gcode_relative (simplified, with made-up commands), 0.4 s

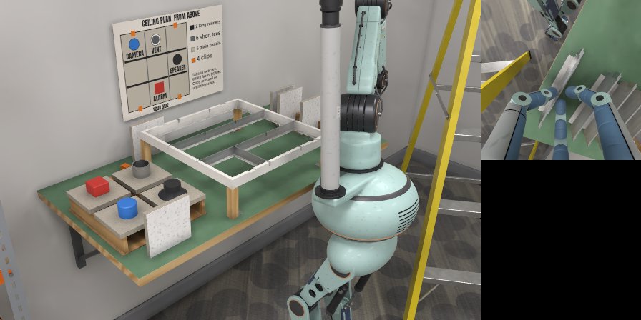R 156 -331 36, 0 16 -99, 100 -1 0, 15, tips 0 -15 147, 15 9 146, -12 7 147. Base. Camera -790 1264 891, 63 -62 -47, -70 -72 0

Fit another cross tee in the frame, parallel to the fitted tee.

G91 G1 X-0.8 Y1.4 Z-8.6 A-0.3 B-0.2 C0.0 S2.6
M100 (thumb) 0.0 0.8 -0.8
M100 (index) -4.5 -2.9 0.1
M100 (middle) 4.7 -2.1 0.5
